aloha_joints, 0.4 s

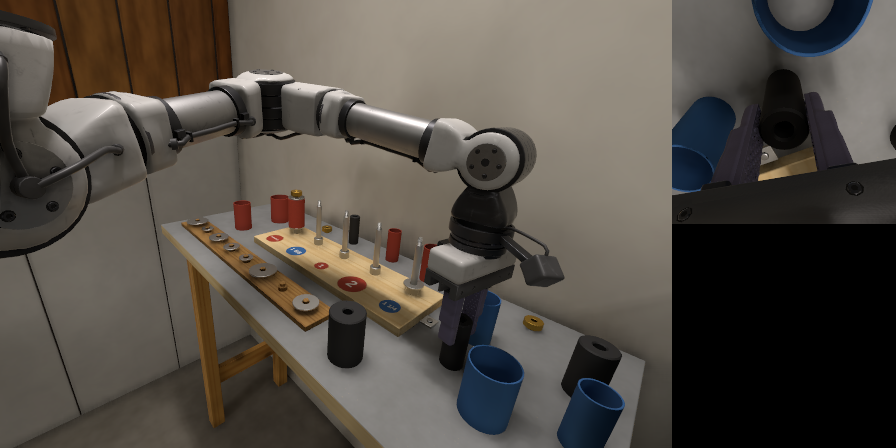R joints -4 101 95 113 82 81 16, 515 -360 59, 0 0 -100, -82 57 0, 32. Torso joints 587. Base. Camera 137 -335 327, 86 36 -35, 40 -92 4
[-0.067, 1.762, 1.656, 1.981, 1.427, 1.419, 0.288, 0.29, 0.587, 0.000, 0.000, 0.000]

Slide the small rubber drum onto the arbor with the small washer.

[-0.068, 1.767, 1.649, 1.980, 1.419, 1.424, 0.289, 0.21, 0.587, 0.000, 0.000, 0.000]
